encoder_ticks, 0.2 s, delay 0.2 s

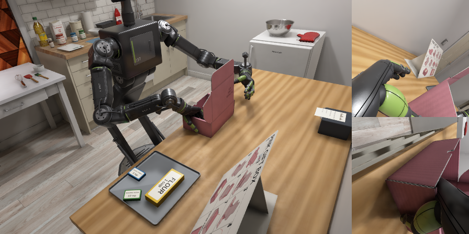R joints 35 32 -43 102 56 -65 -72, 512 -100 859, 61 -5 -79, -18 96 -19, 3, tips 17 31 123, 21 51 122, 6 48 126, -12 44 120, -27 49 109. L joints 43 31 -32 64 124 -57 3, 586 121 994, -24 -96 -14, -97 24 -1, 96, tips 14 13 123, 21 -104 125, 4 -106 125, -13 -107 121, -28 -105 102. Torso joints 433. Base. Camera 1023 -828 1519, -56 62 -55, 78 63 -7
2447,2417,1564,3214,2680,1309,1224,3,17,31,123,21,51,122,6,48,126,-12,44,120,-27,49,109,2538,2403,1684,2775,3453,1400,2085,96,14,13,123,21,-104,125,4,-106,125,-13,-107,121,-28,-105,102,433,0,0,2048

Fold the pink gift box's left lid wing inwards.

2435,2415,1559,3197,2673,1328,1211,0,19,62,110,20,42,119,5,37,120,-12,44,120,-27,49,109,2527,2396,1675,2813,3433,1444,2112,96,15,13,123,21,-106,124,4,-105,125,-13,-107,122,-28,-105,102,433,0,0,2048
